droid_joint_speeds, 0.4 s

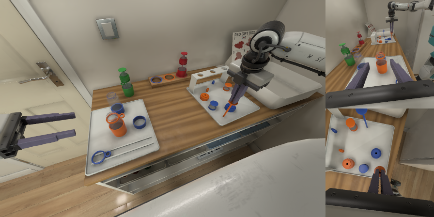R joints 106 84 -98 116 -95 102 115, 368 -459 995, 1 -20 -98, -100 -9 1, 7. L joints 54 75 -64 98 -27 59 -88, 451 203 1021, 14 -94 -32, -99 -15 0, 72. Torso joints 376. Base. Head -20 49. Camera 143 -27 1342, 62 -23 -75, -34 -94 0

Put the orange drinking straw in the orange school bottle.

[0.06, -0.03, 0.08, 0.02, 0.06, 0.10, -0.02, 0.97, 0.00, 0.00, 0.00, 0.00, 0.00, 0.00, 0.00, 0.44, 0.000, 0.000, 0.000, 0.000, 0.00, 0.00]
